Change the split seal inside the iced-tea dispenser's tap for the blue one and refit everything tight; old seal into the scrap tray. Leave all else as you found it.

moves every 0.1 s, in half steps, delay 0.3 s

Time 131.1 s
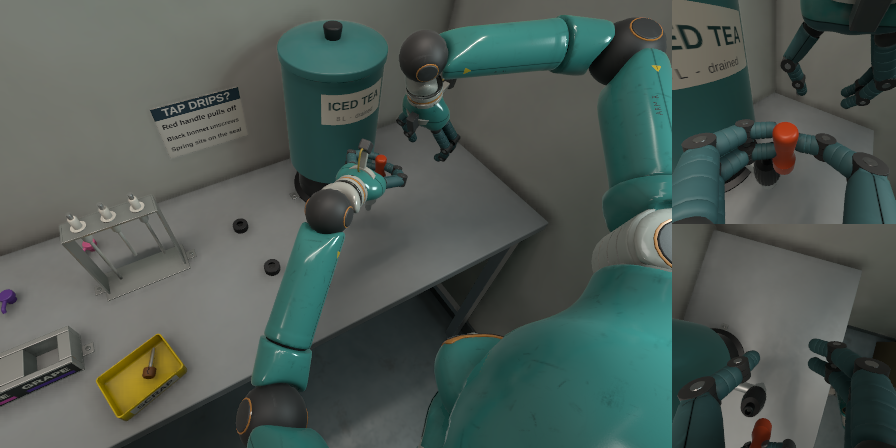C551 R549625403525593527574500432053t500464646i512535646m488534646e610569387 L524628396545531584588499453013t500516628i512487630m488487630e481640280

hold
hold
L500500500
hold
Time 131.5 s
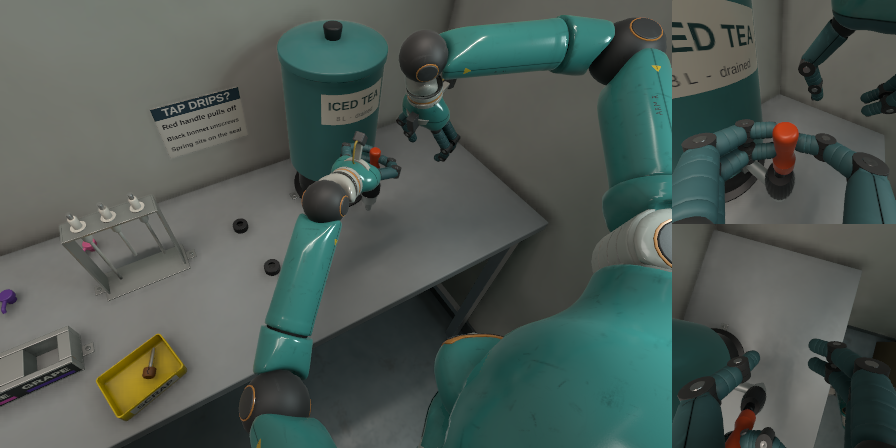C551 R549625403525593527574500433053t500464646i512535646m488534646e610569387 L523629398544531585589499455013t500516628i512487630m488487630e482638282

hold
L500504504498500502500e506500505
L499506506495500506500e507496507
L499508506495500506500e503492506
L499506506496500504500
L500508502
L500508500
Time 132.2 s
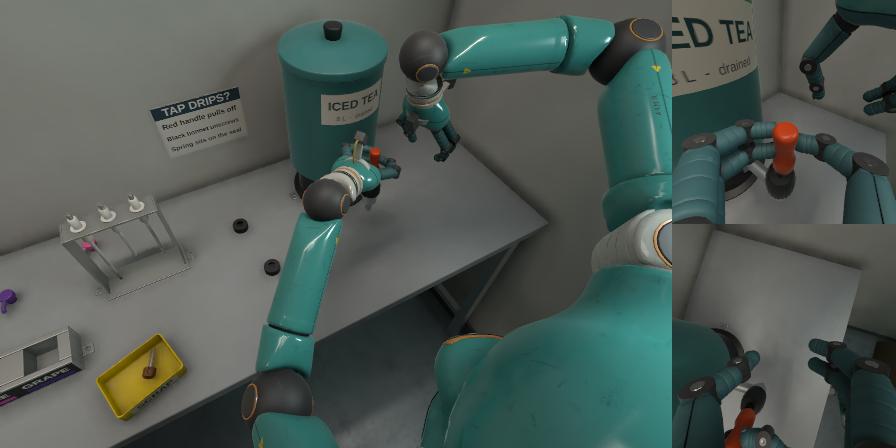C551 R549625403525593527574500432053t500464646i512535646m488534646e610569387 L523630399543534584589500455013t500516628i512487630m488487630e483638283

hold
L500504500
L500506500
L500508500
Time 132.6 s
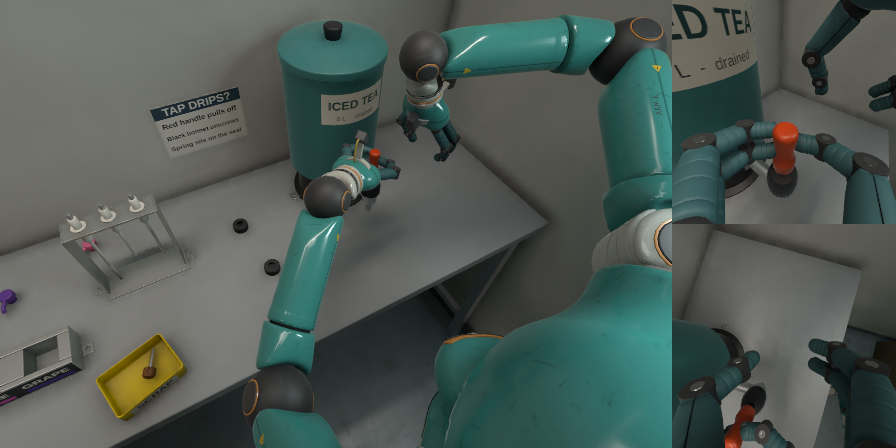C551 R549625403525593527574500432053t500464646i512535646m488534646e610569387 L523631400542535583589500455013t500516628i512487630m488487630e483637283

L500508500
L500508500
hold
Lt500483491i500516491m500515491
